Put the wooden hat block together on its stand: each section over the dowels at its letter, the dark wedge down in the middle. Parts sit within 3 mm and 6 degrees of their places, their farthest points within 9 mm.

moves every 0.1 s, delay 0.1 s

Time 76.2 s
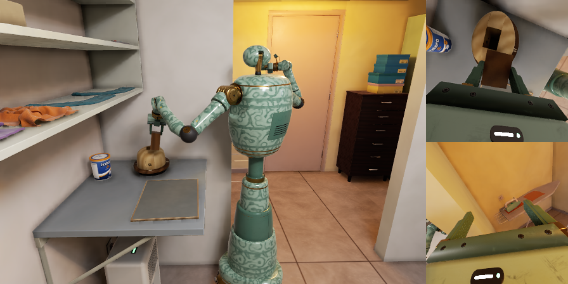C518 R584514767406507534535518592110e661578741 L412608636480592532597514520053e468589573

L474496540506503502500e481502536
L479503534e487504534
L487508521502501501500
L495509509
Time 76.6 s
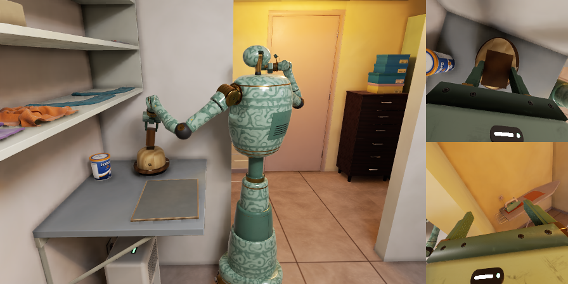C518 R583514768406507534535518592110e661578741 L400607655480589540598515516053e460589588

L499508503
L500504501
L500501501
hold
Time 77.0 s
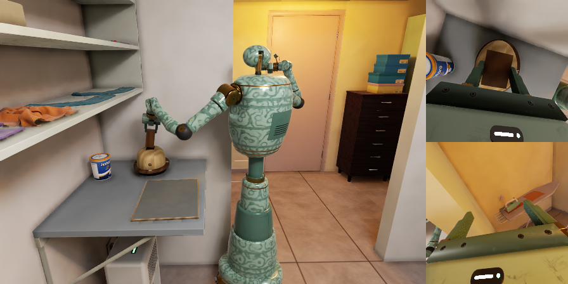C518 R584514767406507534535518592110e661578741 L399610656480589541598515516053e460591591

hold
hold
hold
L501502500500501500500
L501505500
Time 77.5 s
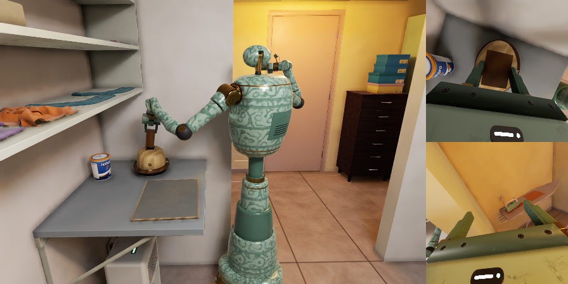C518 R584514767406507534535518592110e661578741 L399610656480589541598515516053e460591591

L501507500499501500500
L501507500
L502505500
L503502500501500499500
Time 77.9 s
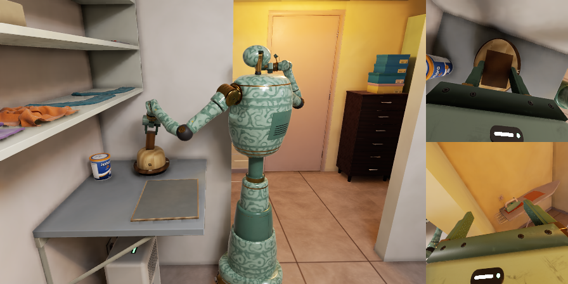C518 R584514767406507534535518592110e661578741 L400613656480589541598515514053e461592591

L499501500501500495500
L494504499502500491500
L491506498502500490500
L492506498501500491500
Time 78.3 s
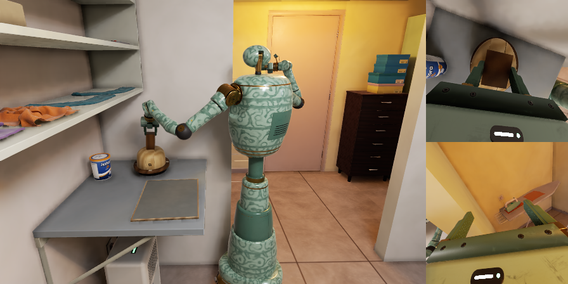C518 R584514767406507534535518592110e661578741 L398615656489590543599505514053e460591593

L496504499
L499502499500500499500
hold
hold
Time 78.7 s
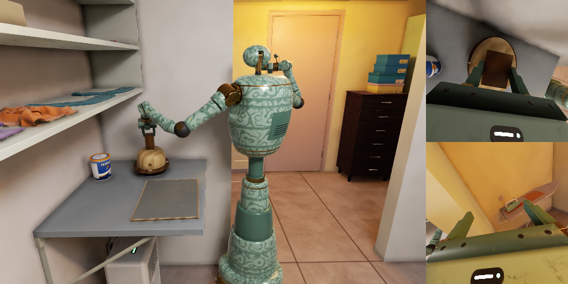C518 R584514767406507534535518592110e661578741 L396616656494590543599499514053e457588595

L500506500
L500513500
L500523500
L499530500499499500500
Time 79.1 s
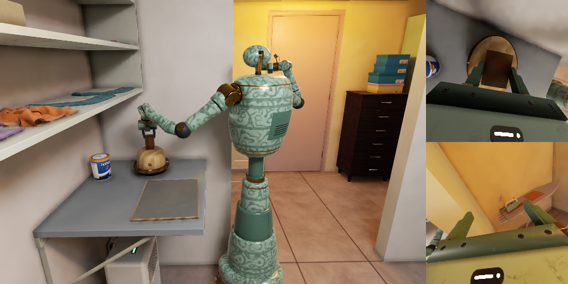C518 R584514767406507534535518592110e661578741 L396620656494590543599499514053e458590595

L499532500e509513508
L500529500e508512508
L500522500
L500514500500500499514
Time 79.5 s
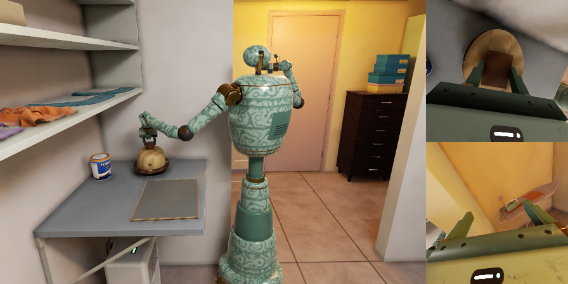C518 R584514767406507534535518592110e661578741 L396632656494590543599499515053e462595598

L500507500
hold
hold
L500497500
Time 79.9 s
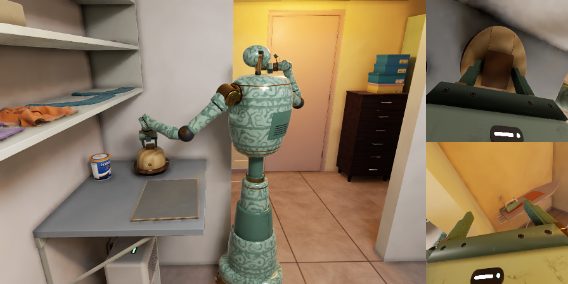C518 R584514767406507534535518592110e661578741 L396636656495590543599498515067e462596599

L500490501
L500483503
L500486504
L500492505
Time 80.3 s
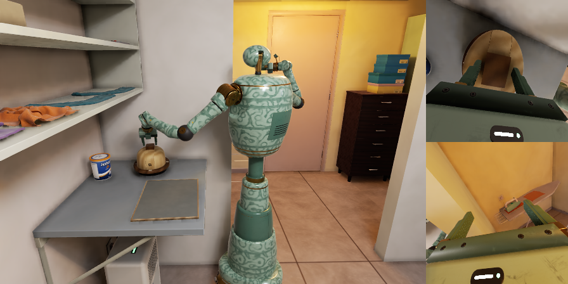C518 R584514767406507534535518592110e661578741 L396632656495590543599499515067e461594599

L500496504
hold
hold
L500500499500500500460
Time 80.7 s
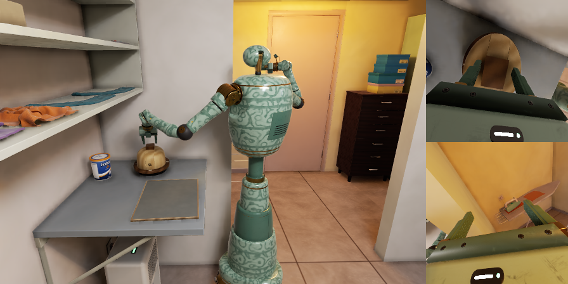C518 R584514767406507534535518592110e661578741 L396630658495590543599499515067e460594599

L500500499500499500460
L500500500500499500460
L500500500500500501477
hold
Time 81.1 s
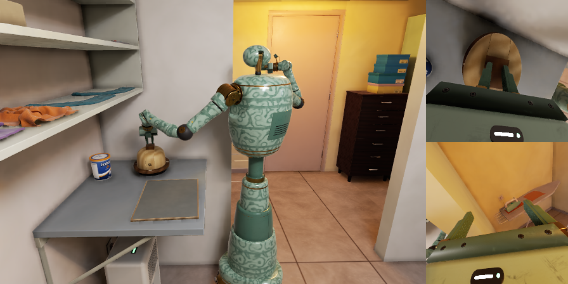C518 R584514767406507534535518592110e661578741 L396630658494590543599499516022e461594599

hold
hold
L500503500
L500507500
L500509500
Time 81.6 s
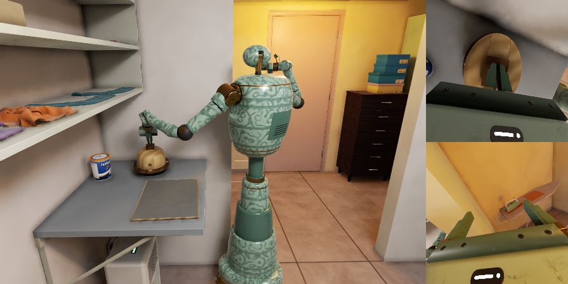C518 R584514767406507534535518592110e661578741 L396630658494590543599499516006e461594599

L500510500
L500511500
L500513500
L501516501
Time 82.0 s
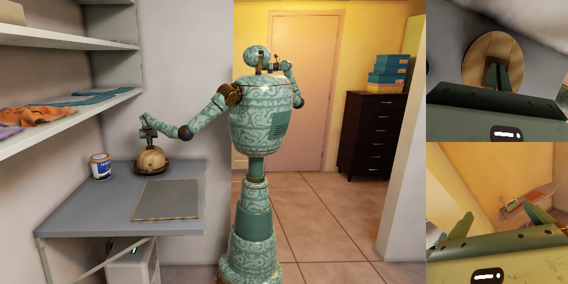C518 R584514767406507534535518592110e661578741 L396634658494590543599499516006e462595600

L502518502
L501519502
hold
hold
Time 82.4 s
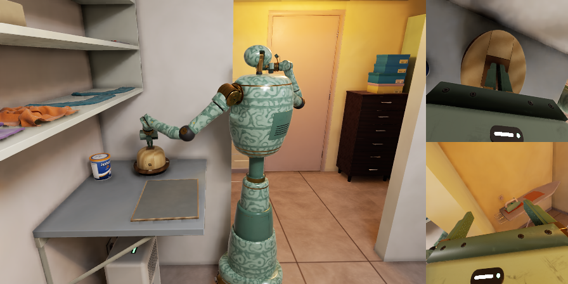C518 R585514767406506534535518592110e661578741 L396636658492590544599501516006e462596600

hold
L502521503
L502522503
L502523503
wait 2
L503504501499500498500
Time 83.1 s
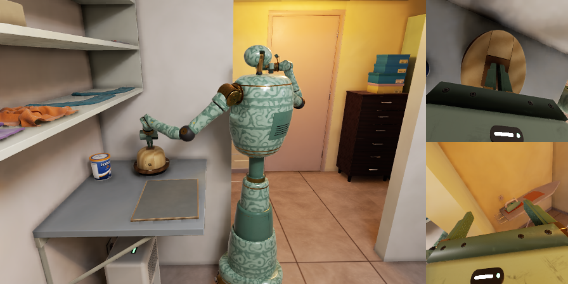C518 R585514767406506534535518592110e661578741 L396636658492589544599501516006e462596600

L505487499500500499540e502501492
L510473496501500501540e503499486
L520465493500500501540e503496479
L527468491500500500540e504495476
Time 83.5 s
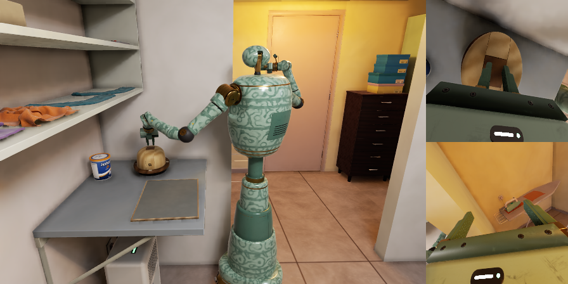C518 R583514768406507534535518592110e661578741 L398630657492589544599501516039e463596596

L527473491500500499540
L519482494500500499533
L511490497
L506494498
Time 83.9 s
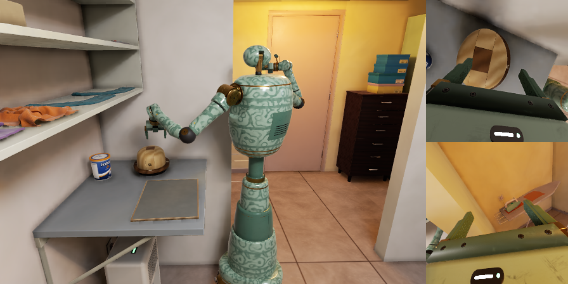C518 R584514767406507534535518592110e661578741 L408619653491590544599501517110e465594586

L504496499
hold
hold
L500500499
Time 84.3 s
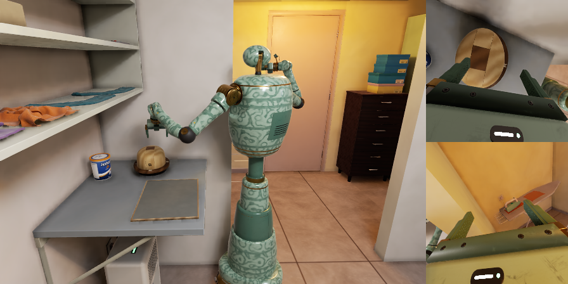C518 R584514767406507534535518592110e661578741 L410617653492590544599501517110e465593584

hold
hold
hold
hold
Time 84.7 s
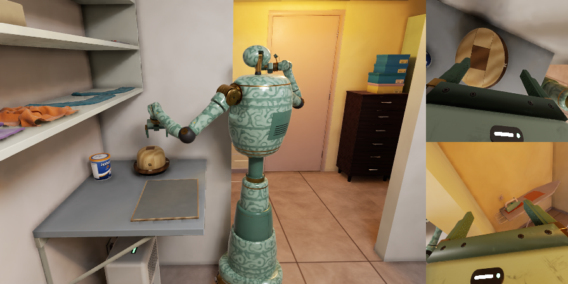C518 R584514767406507534535518592110e661578741 L410617653492590544599501517110e465593584

hold
hold
hold
hold
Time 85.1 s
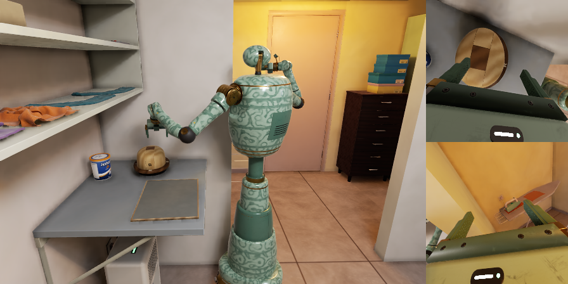C518 R584514767406507534535518592110e661578741 L410617653492590544599501517110e465593584

hold
hold
hold
hold
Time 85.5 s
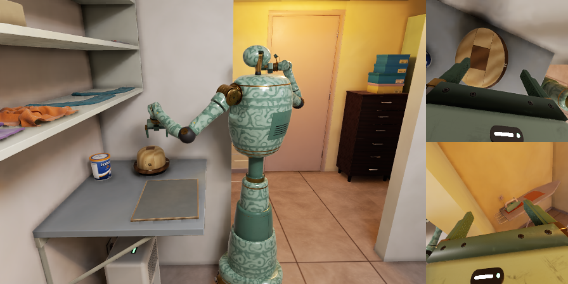C518 R584514767406507534535518592110e661578741 L410617653492590544599501517110e465593584

done
